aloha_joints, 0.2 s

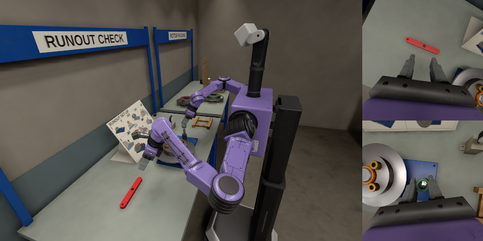R joints 97 46 81 125 45 82 37, 476 -75 993, 43 18 -89, 40 -92 0, 31. L joints 149 104 42 131 30 105 19, 448 423 1036, 46 19 -87, 37 -93 0, 40. Torso joints 771. Base. Camera 6 915 1551, 40 -81 -43, -90 -42 -4
[2.595, 1.813, 0.730, 2.286, 0.527, 1.835, 0.323, 0.43, 1.699, 0.800, 1.418, 2.178, 0.777, 1.435, 0.648, 0.32, 0.771, 0.000, 0.000, 0.000]

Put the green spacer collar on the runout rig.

[2.595, 1.814, 0.729, 2.286, 0.527, 1.835, 0.323, 0.43, 1.673, 0.797, 1.399, 2.176, 0.745, 1.411, 0.670, 0.22, 0.771, 0.000, 0.000, 0.000]
